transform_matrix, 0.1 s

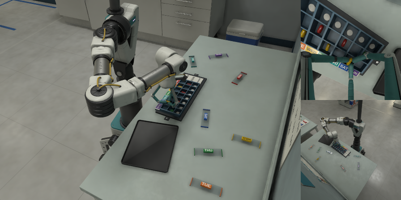R 353 -222 850, 0 0 -100, -11 -99 0, 10, tips 0 -13 167, 9 5 167, -9 5 167. Base. Camera 668 -1089 1744, -32 67 -68, 93 37 -7
matrix: 0.994 -0.109 0.003 0.353 -0.109 -0.994 -0.002 -0.222 0.003 0.001 -1.000 0.850; gripper: 0.010; thumb: 0.000 -0.013 0.167; index: 0.009 0.005 0.167; middle: -0.009 0.005 0.167
base: 0.000 0.000 0.000

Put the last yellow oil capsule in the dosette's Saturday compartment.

matrix: 0.994 -0.109 0.002 0.353 -0.109 -0.994 -0.001 -0.223 0.003 0.000 -1.000 0.848; gripper: 0.012; thumb: 0.000 -0.014 0.167; index: 0.010 0.006 0.168; middle: -0.010 0.006 0.168
